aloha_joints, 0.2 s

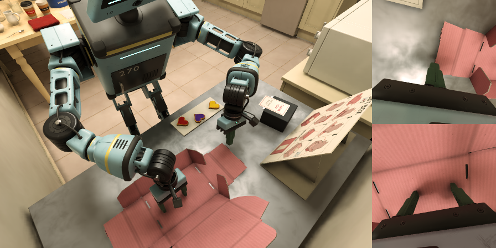R joints 110 22 -90 67 78 -77 39, 652 -147 816, 15 2 -99, 12 -99 0, 80. L joints 99 35 -71 96 68 -85 61, 579 153 854, 22 -14 -97, 6 -99 15, 0. Torso joints 375. Base. Camera 913 -232 1555, -55 31 -77, 52 85 -3
[1.736, 0.616, -1.243, 1.674, 1.195, -1.479, 1.065, 0.00, 1.927, 0.378, -1.567, 1.164, 1.361, -1.343, 0.685, 0.73, 0.375, 0.000, 0.000, 0.000]

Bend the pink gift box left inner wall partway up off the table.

[1.726, 0.597, -1.293, 1.645, 1.129, -1.509, 1.067, 0.04, 1.907, 0.372, -1.576, 1.151, 1.357, -1.326, 0.680, 0.73, 0.375, 0.000, 0.000, 0.000]
